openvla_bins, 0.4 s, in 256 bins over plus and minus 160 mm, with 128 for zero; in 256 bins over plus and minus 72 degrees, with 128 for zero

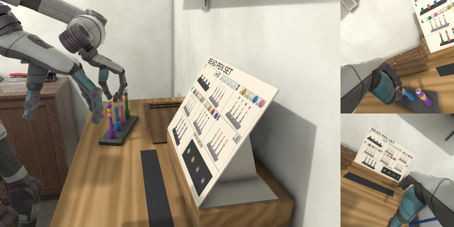R -224 -2 535, 0 93 36, 100 0 -1, 119, tips 21 -14 152, 30 130 154, 6 130 155. L -227 -76 1028, 0 93 37, -87 18 -46, 12, tips 22 -41 153, 34 -73 155, 9 -74 154. Base. Camera 482, -1 -93 -37

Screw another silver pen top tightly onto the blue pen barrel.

128 128 128 128 128 128 255 128 128 128 128 128 128 128 128 128 128 128 129 128 142 133 0 128 125 128 128 133 128 128 133 128 128 128 128
